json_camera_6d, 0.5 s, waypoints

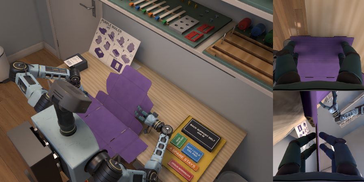R 13 118 1455, -72 -55 42, -48 -4 -88, 5, tips 18 -12 130, 19 9 131, -19 11 132, -19 -10 132. L -394 57 1600, -8 68 73, 69 -49 53, 112, tips 19 66 131, 19 -66 131, -19 -67 131, -19 66 131. Base. Camera 2031, 8 -68 -73
{"right": {"position": [0.013, 0.118, 1.455], "rotation": [-0.498, 0.837, 0.228, -0.478, -0.045, -0.877], "gripper": 0.005, "thumb": [0.018, -0.012, 0.130], "index": [0.019, 0.009, 0.131], "middle": [-0.019, 0.011, 0.132], "ring": [-0.019, -0.010, 0.132]}, "left": {"position": [-0.394, 0.057, 1.600], "rotation": [-0.723, -0.546, 0.424, 0.686, -0.493, 0.535], "gripper": 0.112, "thumb": [0.019, 0.066, 0.131], "index": [0.019, -0.066, 0.131], "middle": [-0.019, -0.067, 0.131], "ring": [-0.019, 0.066, 0.131]}, "base": [0.000, 0.000, 0.000]}

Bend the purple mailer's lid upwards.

{"right": {"position": [0.012, 0.117, 1.456], "rotation": [-0.496, 0.838, 0.228, -0.478, -0.045, -0.877], "gripper": 0.090, "thumb": [0.018, -0.053, 0.131], "index": [0.019, 0.053, 0.131], "middle": [-0.019, 0.054, 0.131], "ring": [-0.019, -0.055, 0.131]}, "left": {"position": [-0.396, 0.063, 1.607], "rotation": [-0.722, -0.546, 0.425, 0.687, -0.491, 0.536], "gripper": 0.112, "thumb": [0.018, 0.065, 0.131], "index": [0.019, -0.064, 0.132], "middle": [-0.019, -0.062, 0.132], "ring": [-0.019, 0.064, 0.131]}, "base": [0.000, 0.000, 0.000]}
